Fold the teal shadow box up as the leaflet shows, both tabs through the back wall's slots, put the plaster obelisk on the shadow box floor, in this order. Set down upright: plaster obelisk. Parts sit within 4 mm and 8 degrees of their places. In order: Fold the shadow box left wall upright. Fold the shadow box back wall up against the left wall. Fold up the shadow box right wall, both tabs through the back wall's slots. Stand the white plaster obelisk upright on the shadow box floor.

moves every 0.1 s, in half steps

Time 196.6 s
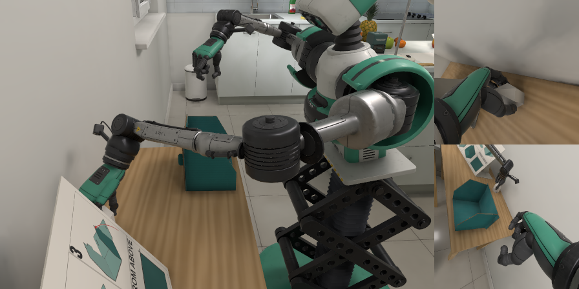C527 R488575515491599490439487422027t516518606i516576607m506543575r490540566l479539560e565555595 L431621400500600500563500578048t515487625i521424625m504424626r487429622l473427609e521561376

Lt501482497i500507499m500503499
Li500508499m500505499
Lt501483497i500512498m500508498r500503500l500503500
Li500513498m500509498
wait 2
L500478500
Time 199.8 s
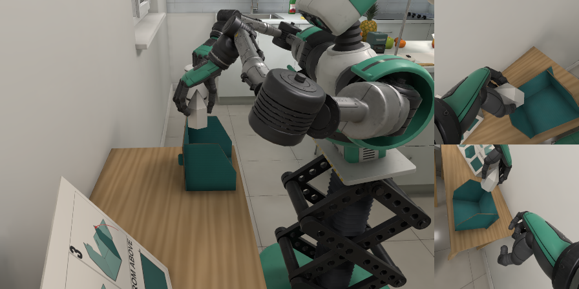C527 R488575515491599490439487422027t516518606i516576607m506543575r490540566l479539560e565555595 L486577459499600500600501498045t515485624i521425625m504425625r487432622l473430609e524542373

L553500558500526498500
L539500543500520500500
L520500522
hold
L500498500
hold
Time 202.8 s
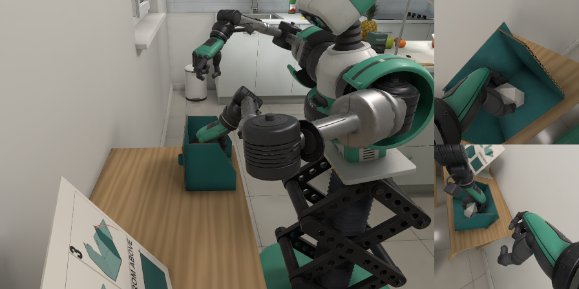C527 R488575515491599490439487422027t516518606i516576607m506543575r490540566l479539560e565555595 L492620465501600501599500486045t515485624i521425625m504425625r487432622l473430609e521561376

L502510500
L500498500
hold
L500498500
hold
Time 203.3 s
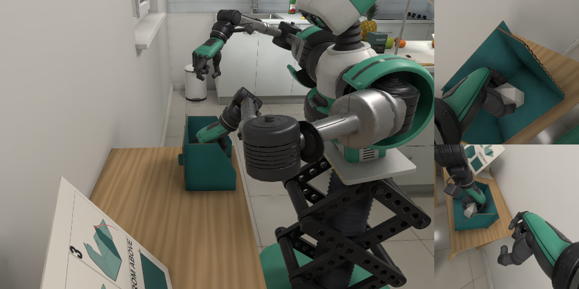C527 R488575515491599490439487422027t516518606i516576607m506543575r490540566l479539560e565555595 L492621465501600501599500486045t515485624i521425625m504425625r487432622l473430609e521561376

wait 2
Lt500484498i500510499
Lt500493499i500504499m500503499
L502500500t500501500i500499500m500499500
Lr500499500l500499500
Lt500501500i500498500m500498500r500498500l500498500
Lt500502500i500498500m500498500r500497500l500496500
Lt500504500i500496500m500496500r500495500l500495500
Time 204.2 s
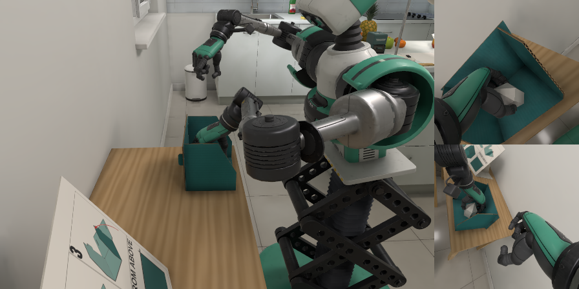C527 R488575515491599490439487422027t516518606i516576607m506543575r490540566l479539560e565555595 L492621465501600501599500486051t515488624i521422625m504422625r487430622l472427609e521561376

Lt500508500i500490500m500490500r500485500l500485500
Li500490500m500490500r500483500l500483500
Lt500504500r500486500
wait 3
Lm500499500
Lm500498500
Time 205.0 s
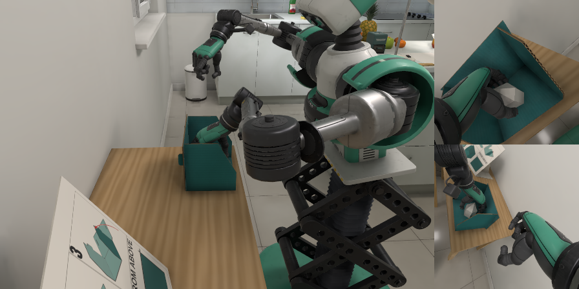C527 R488575515491599490439487422027t516518606i516576607m506543575r490540566l479539560e565555595 L493621465501600501599500486068t515495624i521412625m504412625r487411622l472409609e521561376

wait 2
L500482500
L500460500
L500430500
L500406500e502454498
L500388500e502446498
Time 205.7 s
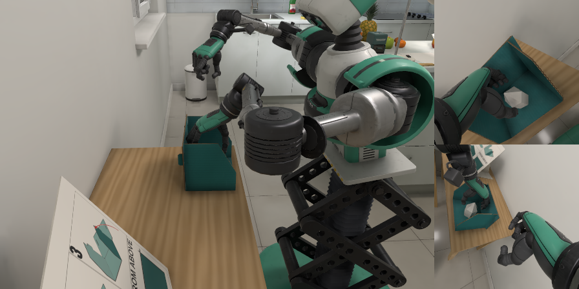C527 R488575515491599490439487422027t516518606i516576607m506543575r490540566l479539560e565555595 L492609465500600501599500486069t515495624i521412625m504411625r487411622l472409609e521556375

L500380500m500501500e504442500
L507384493500504500500e511450493
L514386481500508500500e519454484
L525400462498514500500e533464459
L534412447498520500500e547472446
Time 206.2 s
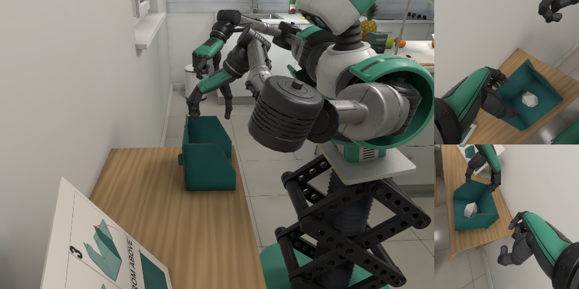C527 R488575516491599490439486422027t516518606i516576607m506543575r490540566l479539560e565555595 L495581462500600500598500481068t515495624i521412625m504412625r487411622l472409609e525544371

L536432447498522500500
L530452456500518500500
L516472473500512500500
hold
L500498498
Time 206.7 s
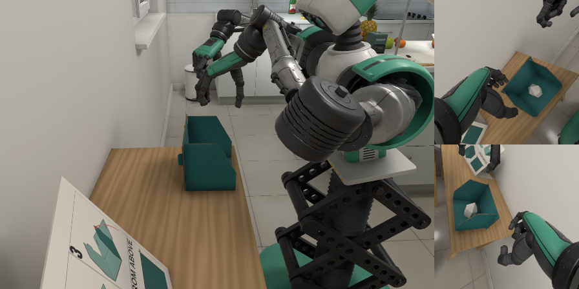C527 R488575515491599490439486422027t516518606i516576607m506543575r490540566l479539560e565555595 L501570453499600500595501469068t515495624i521412625m504412625r487411622l472409609e533542361

hold
hold
hold
hold
hold
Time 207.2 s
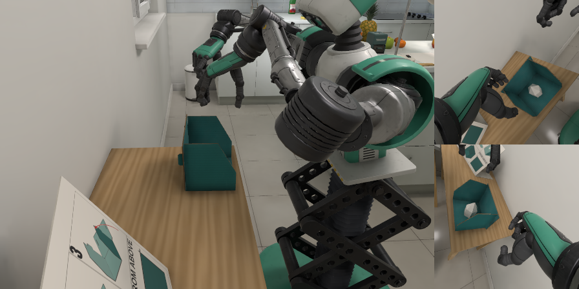C527 R488575515491599490439487422027t516518606i516576607m506543575r490540566l479539560e565555595 L501570453499600500595501469068t515495624i521412625m504412625r487411622l472409609e533542361

hold
hold
hold
hold
hold
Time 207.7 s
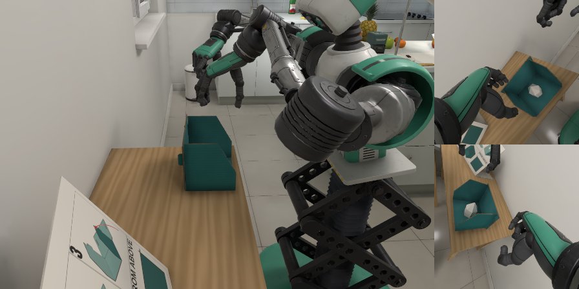C527 R488575515491599490439487422027t516518606i516576607m506543575r490540566l479539560e565555595 L501570453499600500595501469068t515495624i521412625m504412625r487411622l472409609e533542362

done
